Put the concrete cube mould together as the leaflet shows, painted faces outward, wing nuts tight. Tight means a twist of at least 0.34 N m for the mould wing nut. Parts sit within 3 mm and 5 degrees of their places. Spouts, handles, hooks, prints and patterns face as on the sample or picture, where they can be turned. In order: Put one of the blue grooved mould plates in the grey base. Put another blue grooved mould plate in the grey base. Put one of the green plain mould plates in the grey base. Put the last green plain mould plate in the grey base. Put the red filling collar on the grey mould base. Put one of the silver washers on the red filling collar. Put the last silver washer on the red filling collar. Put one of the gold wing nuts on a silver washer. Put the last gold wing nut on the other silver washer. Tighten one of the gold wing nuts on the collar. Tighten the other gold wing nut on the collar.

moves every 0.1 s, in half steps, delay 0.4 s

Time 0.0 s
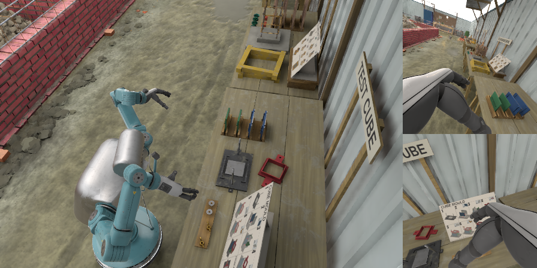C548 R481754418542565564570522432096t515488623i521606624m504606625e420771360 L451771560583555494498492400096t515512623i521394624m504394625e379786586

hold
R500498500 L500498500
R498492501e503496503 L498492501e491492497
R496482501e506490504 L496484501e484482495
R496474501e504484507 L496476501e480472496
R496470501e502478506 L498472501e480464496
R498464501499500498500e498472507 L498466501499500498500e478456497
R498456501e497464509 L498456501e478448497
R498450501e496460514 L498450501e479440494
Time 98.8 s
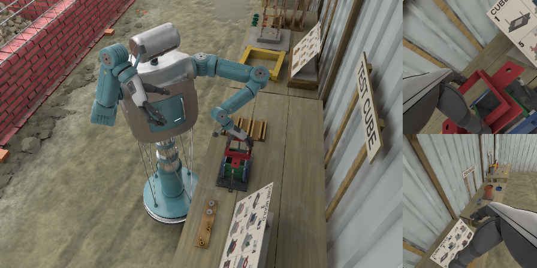C548 R469669435575565509494521403096t515488623i521606624m504606625e406699461 L543804507504600505403502524096t515511623i522389622m504391624e569734558

Le500496500
hold
hold
hold
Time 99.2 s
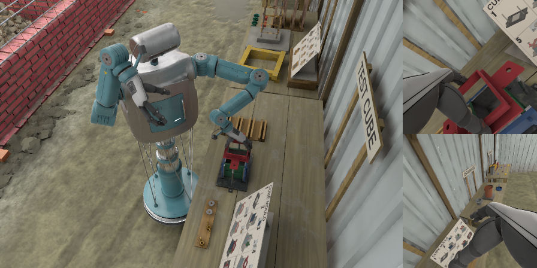C548 R469669435575565509494521403096t515488623i521606624m504606625e406699461 L543809507504600505403502524096t515512623i522389622m504391624e568737556

hold
Lt498466502i499534506
L497490499
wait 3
L495500497
L491506492
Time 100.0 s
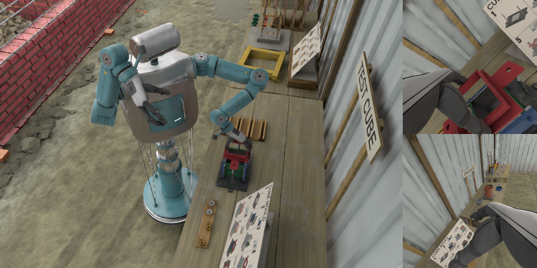C548 R469669435575565509494521403096t515488623i521606624m504606625e406699461 L543809507504600505403502524096t515512623i521389622m504391624e568736556

L494504494
L497496497
hold
hold
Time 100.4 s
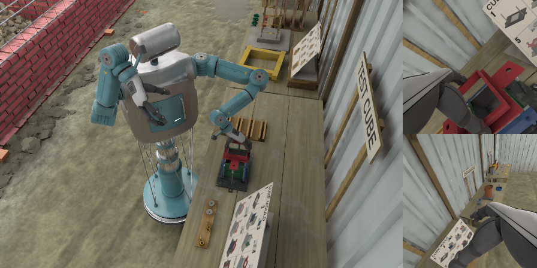C548 R469669435575565509494521403096t515488623i521606624m504606625e406699461 L542810507504600505403502525096t515512623i522389622m504391624e568737556

Lt498467502i499535506m501520501
L498494501502498499500
L498498501
L499502503
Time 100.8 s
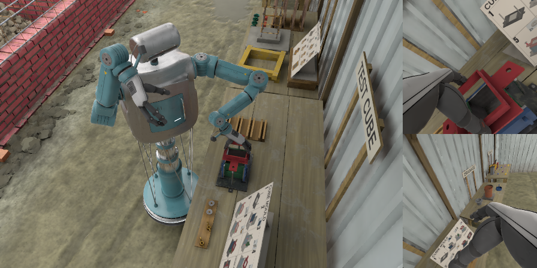C548 R469669435575565509494521403096t515488623i521606624m504606625e406699461 L542811506504600505403502525096t515512623i522389622m504391624e567738554

L501504502
L500502500
L498498501
Lt499468502m499520502
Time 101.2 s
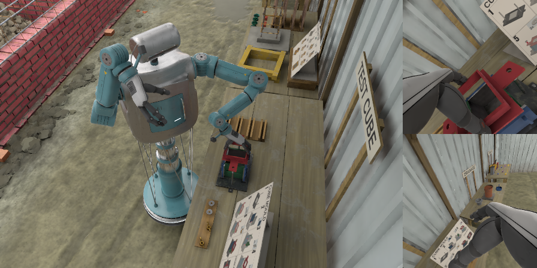C548 R469669435575565509494521403096t515488623i521606624m504606625e406699461 L542811506504600506403502524096t515512623i522389622m505391624e567738554

hold
hold
L498504501
L500514500
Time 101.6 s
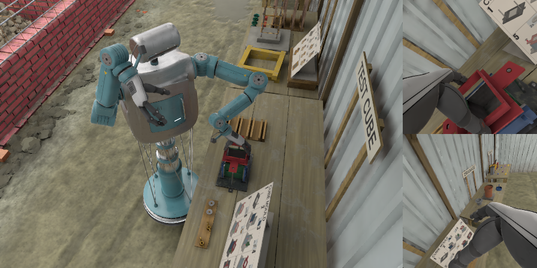C548 R469669435575565509494521403096t515488623i521606624m504606625e406699461 L542813507504600506403502524096t515512623i522389622m505391624e567739554

L500520500
L498516501
L498514501
L497508499
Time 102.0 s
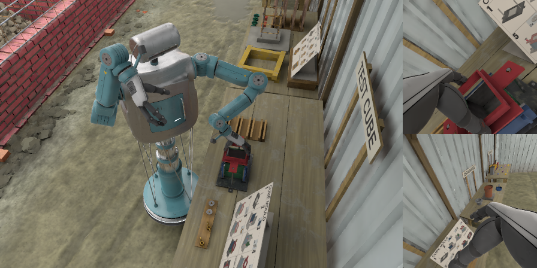C548 R469669435575565509494521403096t515488623i521606624m504606625e406699461 L542815507504600506403502524096t515512623i522389622m505391625e567740554

hold
L500494500t500469502i498536506m500521501
hold
hold
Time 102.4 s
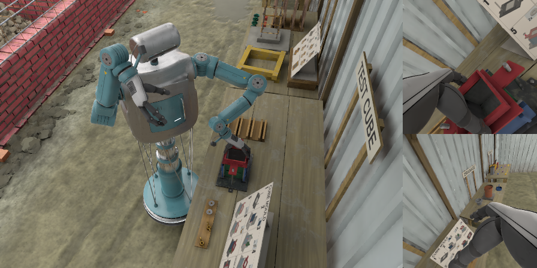C548 R469669435575565509494521403096t515488623i521606624m504606625e406699461 L542820507504600506403502524096t515512623i522389622m505391625e566743553

hold
L498500501t499477503i498527506m500515502
Lt499492502i499509503m500505501
Lt500501500i501500500m500499500
Lt500501500i500499499m500499499
Lt501500500i500499499m500498499
Lt501500500i500498499m500498498
Lt500503499i500496497m500495496
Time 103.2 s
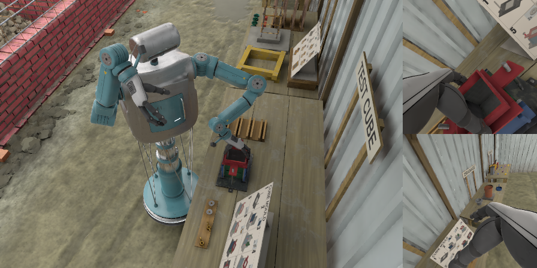C548 R469669435575565509494521403096t515488623i521606624m504606625e406699461 L542820506504600505403503524096t516513622i521389622m504391625e566743553

Lt500510494i500490492m500490492
Lt502511493i499490492m500490492
Lt500508495i499495496m500495496
Lt499503497i500501500m500500501
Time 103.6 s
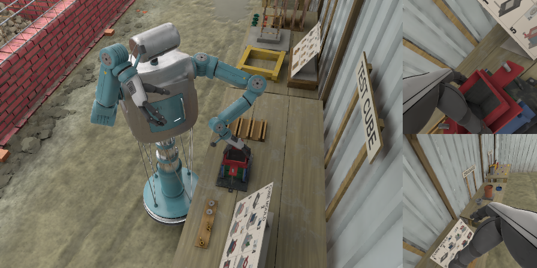C548 R469669435575565509494521403096t515488623i521606624m504606625e406699461 L542820507504600505403502524096t516515622i522386620m504388623e566743553

Lt498500499i500504503m500502502
L500498500
L500488500i500502502e501488497
L500476500
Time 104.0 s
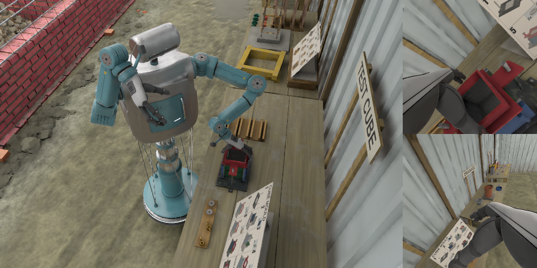C548 R469669435575565509494521403096t515488623i521606624m504606625e406699461 L542820507504600505403502524096t517526616i521376613m504378615e566743553

L500468500
L502466499
L506464498
L511462496
